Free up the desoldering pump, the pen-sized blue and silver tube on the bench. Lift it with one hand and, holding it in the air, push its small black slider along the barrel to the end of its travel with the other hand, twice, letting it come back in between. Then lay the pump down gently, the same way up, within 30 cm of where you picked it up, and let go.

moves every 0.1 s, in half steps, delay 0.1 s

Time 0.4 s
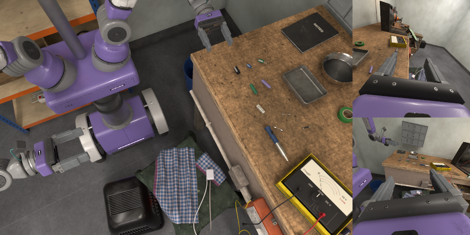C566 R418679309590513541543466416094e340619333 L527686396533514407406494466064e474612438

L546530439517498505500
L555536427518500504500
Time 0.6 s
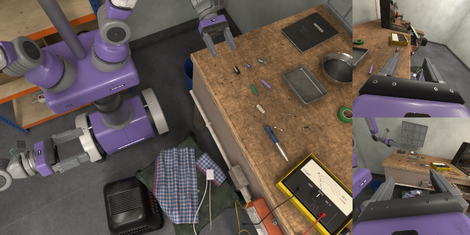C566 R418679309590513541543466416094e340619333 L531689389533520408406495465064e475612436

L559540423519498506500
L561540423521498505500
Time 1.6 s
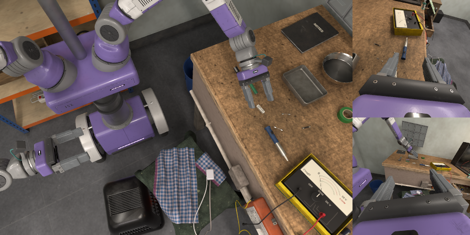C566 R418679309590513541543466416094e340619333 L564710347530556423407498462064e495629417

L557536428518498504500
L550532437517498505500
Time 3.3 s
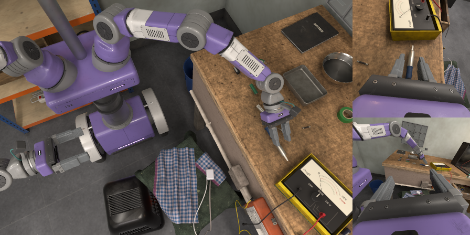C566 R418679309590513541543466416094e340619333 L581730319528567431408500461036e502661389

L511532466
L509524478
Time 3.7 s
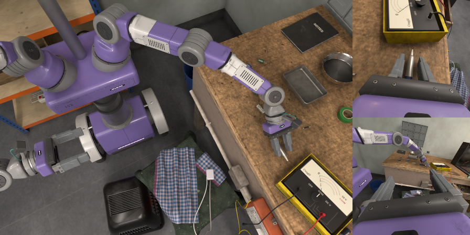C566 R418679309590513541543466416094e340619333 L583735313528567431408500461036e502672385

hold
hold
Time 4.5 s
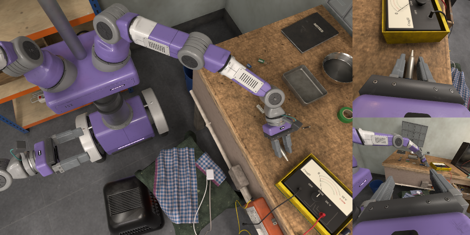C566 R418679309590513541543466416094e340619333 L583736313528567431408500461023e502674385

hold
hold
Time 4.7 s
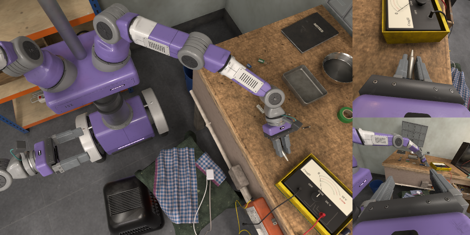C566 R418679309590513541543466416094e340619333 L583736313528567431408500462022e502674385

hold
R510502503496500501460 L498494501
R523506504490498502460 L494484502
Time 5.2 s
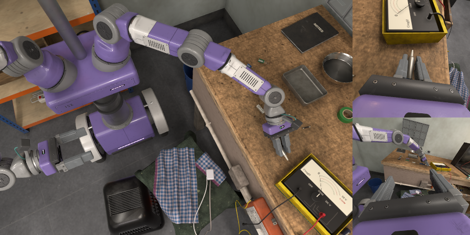C566 R424680310590517541544460420094e342619333 L582733313528567431408500461022e502668385

R579520518469494503500 L474452505501502502500
R590522521463494505460 L461446503499502504500
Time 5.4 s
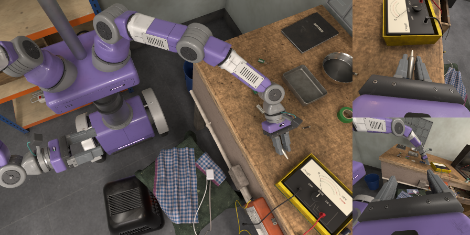C566 R432682313588522541547452426066e346619332 L579728314528567431408500462022e501661386

R595522521462494505470 L446450498500502511500
R595522521462494505500 L431460493500502517500
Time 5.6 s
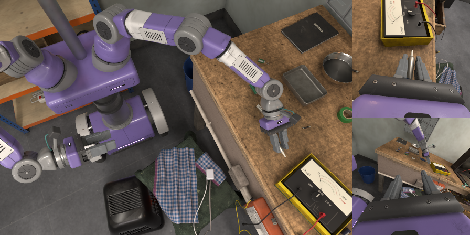C566 R442684315587529540549443435037e351619332 L573722313526567431407496462022e499652388

R594524519462494505500 L417468489498504524500
R594522519462494505500 L405474485498506529500
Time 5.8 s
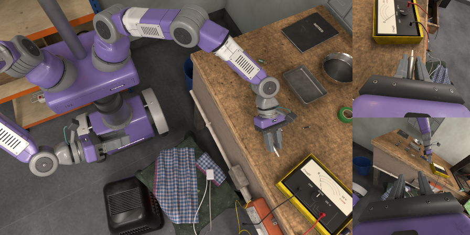C566 R453687317585536537552435445036e357619332 L565718312519569430408488463022e496645388

R594522519461494503500 L400476483498506530500
R594522519461494503500 L398476482499504532500
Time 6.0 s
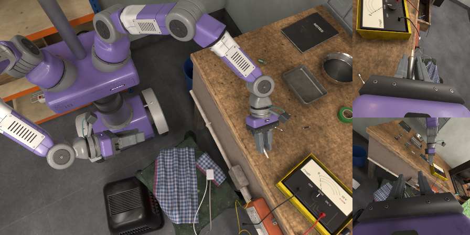C566 R463689320584542534554428456036e363620333 L554716310510570429409478465022e493639389

R593522517462494505500 L398478482499504532500
R594522519462494505500 L398478482497506533500
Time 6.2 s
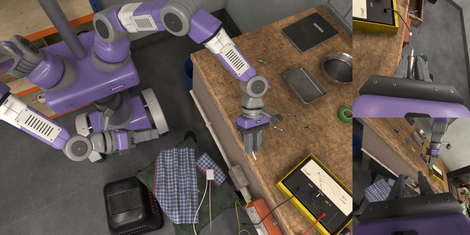C566 R473692322582548530556424468036e370621334 L543713308501570428412467467022e490634389

R594522519461494503500 L400476483496506531500
R593520517463494503500 L402476482498506530500
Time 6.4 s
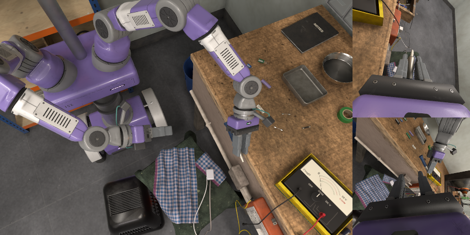C566 R483694324581553525558421481036e378623336 L532710306492568427415457469022e488631390

R584518514467496503500 L411478483499506528500
R572516512472496504500 L428482488499504522500
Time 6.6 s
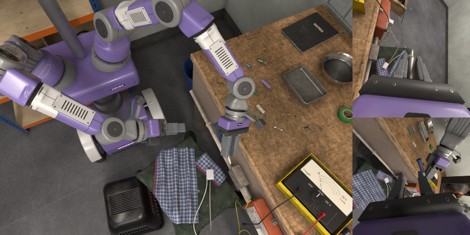C566 R493696326580557520559420492036e386625338 L522708305483567427420448471022e486628390

R551512507478498504500 L450488492499502515500
R532506506485498501500 L471494496499502509500
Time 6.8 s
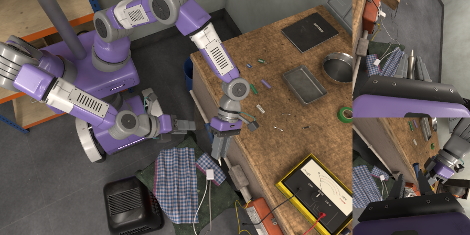C566 R499698327579560516561420500036e392626342 L516707304479565427423443472022e485627391

L486496497499502504500
hold
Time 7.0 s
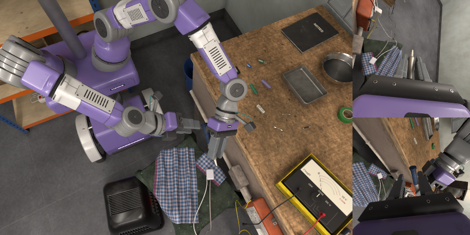C566 R500698327579560514561420503036e393627342 L515706303477565427424442472022e485627391

R500500500
hold
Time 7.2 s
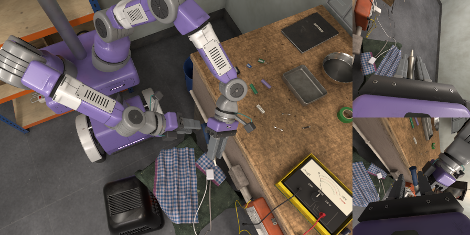C566 R500698327579560514560420503036e393627342 L515706303477565427424442472022e485627391

hold
R507504502
R517510505
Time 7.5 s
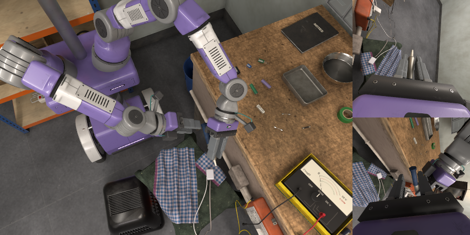C566 R501698327579560514560420502036e393627342 L515706303477565427424442472022e485627391

R527520509
R534524511
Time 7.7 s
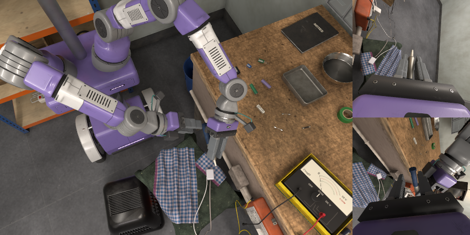C566 R503699328579560514560420502036e396629342 L515706303477565427424442472022e485627391

R532522512
R524520508
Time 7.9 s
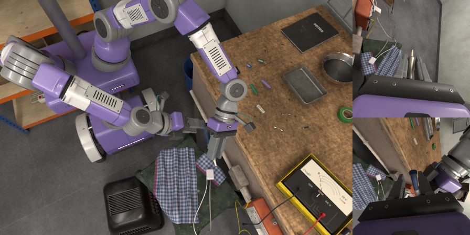C566 R507702329579560515560420502036e399632343 L515706303477565427424442472022e484627391

R513514502
R507506491
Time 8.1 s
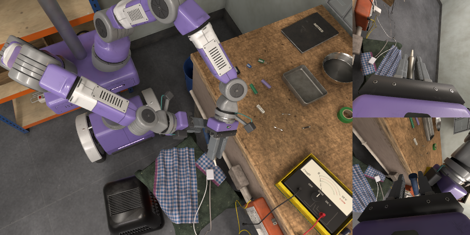C566 R509704330579560515561420503036e401634343 L515706303477565427424442472022e484627391

R506504481
R507504472e511514500
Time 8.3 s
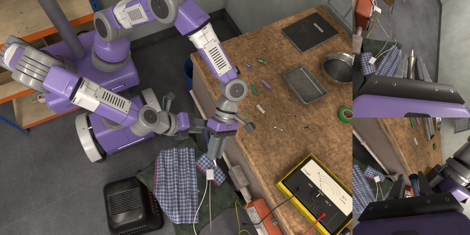C566 R510705329579560515560420502036e401635343 L515706303477564427424442472022e485627391

R508506463e515518499
R507506461e513522495
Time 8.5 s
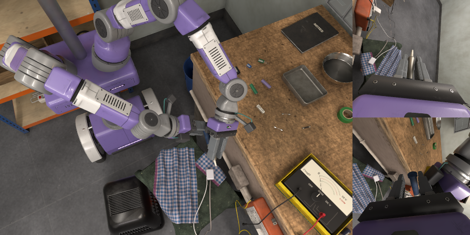C566 R510705326579560515560420503036e403637343 L515706303477564427424442473022e485627390

R507506461
R504506464
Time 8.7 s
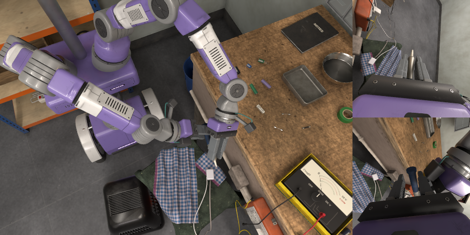C566 R511706323579560516560420503036e404639342 L515706303477564427423442473022e485627390

R504504471
R503504478
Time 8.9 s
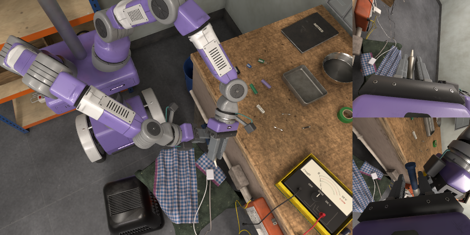C566 R512706320578560516560420503036e405641342 L515706302477564427423442473022e485627390

hold
hold
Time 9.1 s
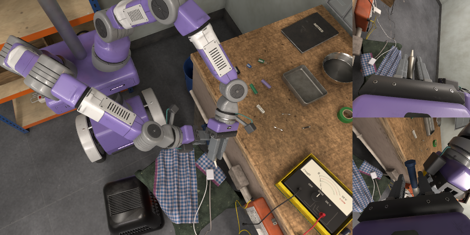C566 R512706320578560516560420503036e405641342 L515706302477564427423442473022e485627390

hold
R497502492
R496500501
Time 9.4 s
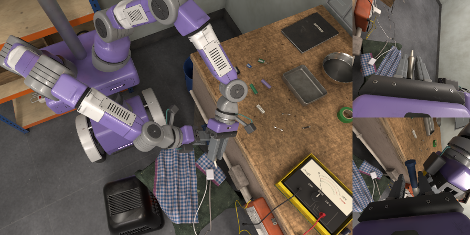C566 R512706320579560516560420503036e405641342 L515706302477564427423442473022e485627390

R493498517
R489496529
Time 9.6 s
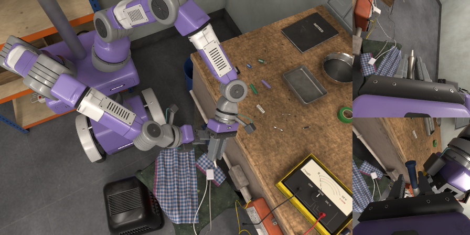C566 R512706321579560516560420503036e404639342 L515706302477564427423442473022e485627390

R489496534
R491496533
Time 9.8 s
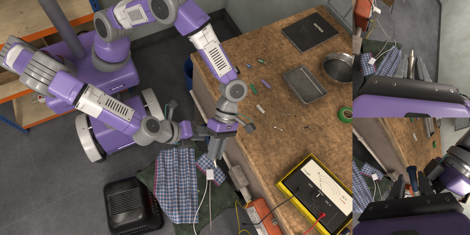C566 R511705326579560515560420503036e402636343 L515706303477564427424442473022e485627390

R492496524
R495498515500502500500
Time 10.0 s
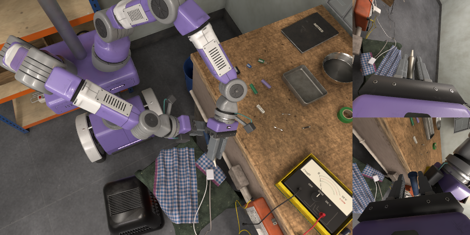C566 R510705329579560515560420503036e401634343 L515706303477564427424442473022e485627391

hold
hold
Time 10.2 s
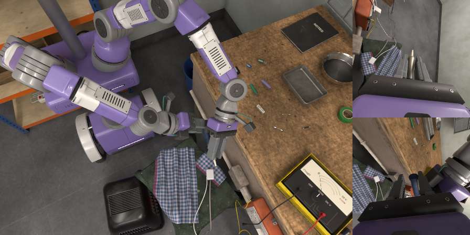C566 R509705330579560514560420502036e401634343 L515706303477565427424442472022e485627391

R501500496
R502502489
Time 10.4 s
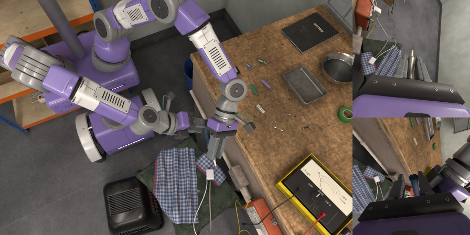C566 R509705330579560514560420502036e401634343 L515706303477564427424442472022e485627391

R504504477
R507506468
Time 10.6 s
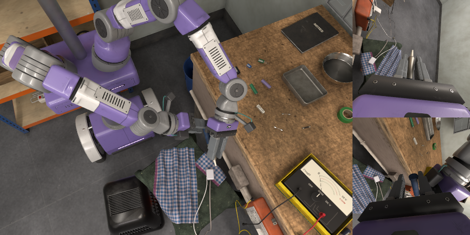C566 R510705329579560515560420502036e402635343 L515706303477564427424442472022e485627391

R507506461
R507506461 L499500503501500502500
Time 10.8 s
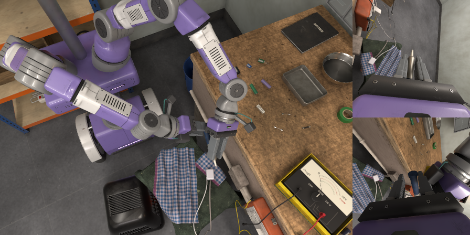C566 R511705326579560515560420503036e403637342 L515706303477564427423442473022e485627390

R507506461
R505506466
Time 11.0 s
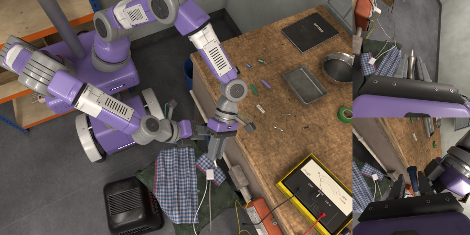C566 R511706322579560515560420503036e404639342 L515706303477564427424441473022e485627390

R504504475
R503504480
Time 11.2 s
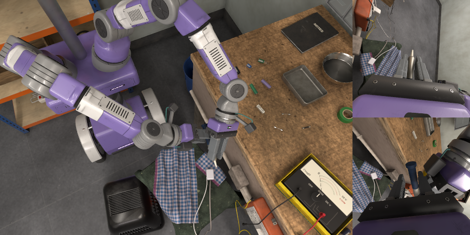C566 R512706320579560516560420503036e404641341 L515706302477564427424441473022e485627390

hold
hold
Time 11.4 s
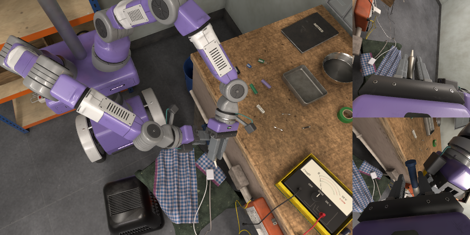C566 R512706320579560516560420503036e405641341 L515706302477564427424441473022e485627390

hold
R499502492
R498500501
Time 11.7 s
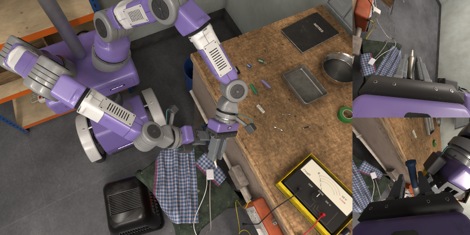C566 R512706320579560516560420503036e404641341 L515706302477564427424441473022e485627390

R495498515
R491496527
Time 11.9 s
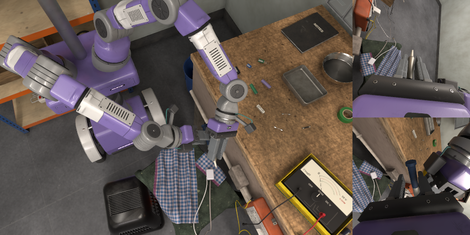C566 R512706321579560516560420503036e404639342 L515706302477564427424441473022e485627390

R490494531
R490494531
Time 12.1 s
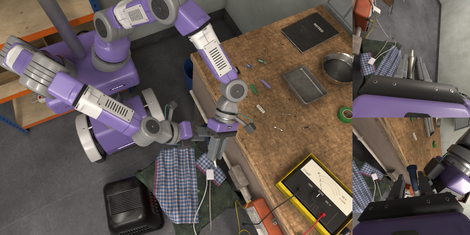C566 R511705325579560515560420503036e402636342 L515706303477564427424441473022e485627390

R485490523
R476482509 L504502505
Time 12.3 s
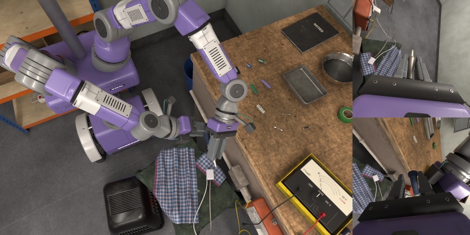C566 R510705329579560515560420503036e400634343 L515706303477564427424441472022e485627390

R465470498 L512504504501500496500
R455462493 L525506506501498491500
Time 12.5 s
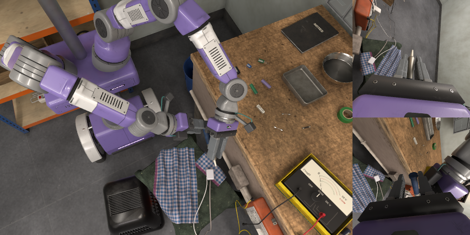C566 R506702329579560514560420502036e397630342 L515706303477564427424442472022e485627391

R447456489e456454507 L549512512501498485500
R447456487 L574520516503496478500
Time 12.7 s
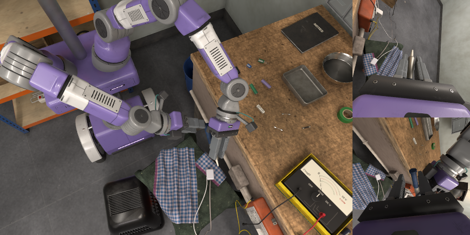C566 R501698328579560514560420502036e392626343 L519707304480566427422445472022e486628391

R459466492 L592524520503494473500
R472480493 L599524520502494470500
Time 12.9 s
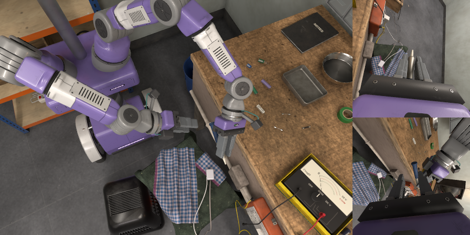C566 R496693326579560514560420502036e388622343 L528709306487568428417453470022e488630390

R489490498 L604526522501496468500
R498496501 L604526522504496469500
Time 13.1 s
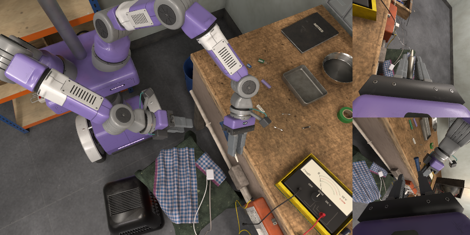C566 R493691326579560514560420502036e386621344 L538712308497569428413463468022e490634390

L604524522504494469500
L604524522501494468500
